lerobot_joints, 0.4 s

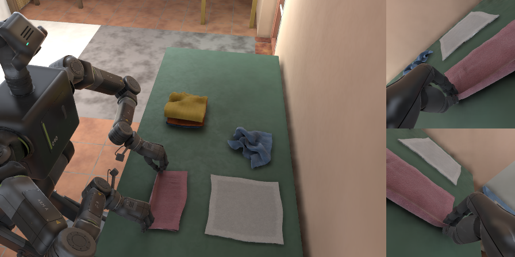R joints 80 36 -124 131 7 -85 116, 371 -113 829, 21 0 -98, 98 3 21, 0, tips 15 36 125, 21 51 126, 5 50 125, -13 47 122, -28 49 109. L joints 33 43 -74 132 -7 -87 80, 367 127 830, 22 0 -97, -97 -3 -22, 0, tips 16 -40 125, 22 -53 126, 8 -53 126, -12 -47 121, -28 -49 109. Torso joints 311. Base. Camera 610 -724 1878, -10 73 -68, 99 15 2
{"right_j1.pos": 80.4, "right_j2.pos": 35.5, "right_j3.pos": -124.4, "right_j4.pos": 130.8, "right_j5.pos": 6.5, "right_j6.pos": -85.4, "right_j7.pos": 116.1, "right_grip.pos": 0, "right_thumb_x.pos": 15.0, "right_thumb_y.pos": 36.4, "right_thumb_z.pos": 124.6, "right_index_x.pos": 21.3, "right_index_y.pos": 51.3, "right_index_z.pos": 125.9, "right_middle_x.pos": 4.7, "right_middle_y.pos": 50.1, "right_middle_z.pos": 125.2, "right_ring_x.pos": -12.7, "right_ring_y.pos": 47.0, "right_ring_z.pos": 121.9, "right_little_x.pos": -27.9, "right_little_y.pos": 49.3, "right_little_z.pos": 108.7, "left_j1.pos": 32.9, "left_j2.pos": 43.2, "left_j3.pos": -73.6, "left_j4.pos": 132.1, "left_j5.pos": -7.3, "left_j6.pos": -87.3, "left_j7.pos": 79.5, "left_grip.pos": 0, "left_thumb_x.pos": 16.2, "left_thumb_y.pos": -40.2, "left_thumb_z.pos": 124.9, "left_index_x.pos": 22.0, "left_index_y.pos": -53.3, "left_index_z.pos": 126.3, "left_middle_x.pos": 8.3, "left_middle_y.pos": -52.6, "left_middle_z.pos": 125.8, "left_ring_x.pos": -12.3, "left_ring_y.pos": -46.6, "left_ring_z.pos": 121.2, "left_little_x.pos": -27.9, "left_little_y.pos": -49.4, "left_little_z.pos": 109.1, "t1.pos": 310.7, "forward.pos": 0.0, "left.pos": 0.0, "turn_left.pos": 0.0}

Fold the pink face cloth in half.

{"right_j1.pos": 80.4, "right_j2.pos": 35.7, "right_j3.pos": -124.5, "right_j4.pos": 130.5, "right_j5.pos": 6.5, "right_j6.pos": -84.5, "right_j7.pos": 115.7, "right_grip.pos": 0, "right_thumb_x.pos": 22.4, "right_thumb_y.pos": 82.7, "right_thumb_z.pos": 96.2, "right_index_x.pos": 18.3, "right_index_y.pos": 24.0, "right_index_z.pos": 111.4, "right_middle_x.pos": 5.0, "right_middle_y.pos": 37.2, "right_middle_z.pos": 117.4, "right_ring_x.pos": -12.7, "right_ring_y.pos": 47.0, "right_ring_z.pos": 122.0, "right_little_x.pos": -27.9, "right_little_y.pos": 49.3, "right_little_z.pos": 108.7, "left_j1.pos": 32.9, "left_j2.pos": 43.1, "left_j3.pos": -73.6, "left_j4.pos": 132.0, "left_j5.pos": -6.8, "left_j6.pos": -87.5, "left_j7.pos": 79.4, "left_grip.pos": 0, "left_thumb_x.pos": 21.7, "left_thumb_y.pos": -86.7, "left_thumb_z.pos": 94.5, "left_index_x.pos": 18.1, "left_index_y.pos": -25.6, "left_index_z.pos": 111.2, "left_middle_x.pos": 4.8, "left_middle_y.pos": -38.7, "left_middle_z.pos": 117.2, "left_ring_x.pos": -12.3, "left_ring_y.pos": -46.5, "left_ring_z.pos": 121.1, "left_little_x.pos": -27.8, "left_little_y.pos": -49.8, "left_little_z.pos": 109.0, "t1.pos": 310.6, "forward.pos": 0.1, "left.pos": 0.0, "turn_left.pos": 0.0}
